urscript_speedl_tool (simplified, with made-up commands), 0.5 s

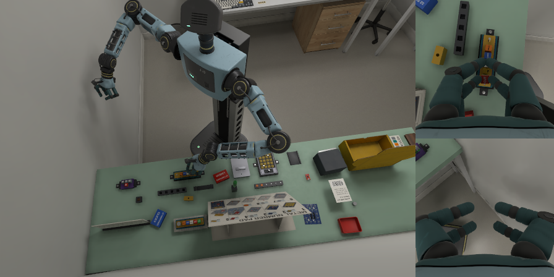R -648 1014 789, -32 82 -47, -83 -1 56, 28, tips 19 -22 109, 19 22 109, -19 22 109, -19 -22 109. L -161 1148 396, -54 83 -12, -22 0 98, 0, tips 19 8 130, 19 -5 130, -19 -13 131, -19 14 131. Base. Camera 2055, -6 89 45, 100 6 0

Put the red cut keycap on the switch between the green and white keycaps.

right: speedl(in_tool([0.000, 0.000, 0.000, 0.00, 0.00, 0.00]), a=5)
right: rq_move(191)
right: set_thumb([0.000, 0.000, 0.000])
right: set_index([0.000, 0.000, 0.000])
right: set_middle([0.000, 0.000, 0.000])
right: set_ring([0.000, 0.000, 0.000])
left: speedl(in_tool([-0.003, 0.003, 0.024, -0.04, 0.04, 0.04]), a=5)
left: rq_move(255)
left: set_thumb([0.000, 0.000, 0.000])
left: set_index([0.000, 0.000, 0.000])
left: set_middle([0.000, 0.000, 0.000])
left: set_ring([0.000, 0.000, 0.000])
set_base([0.000, 0.000, 0.000])
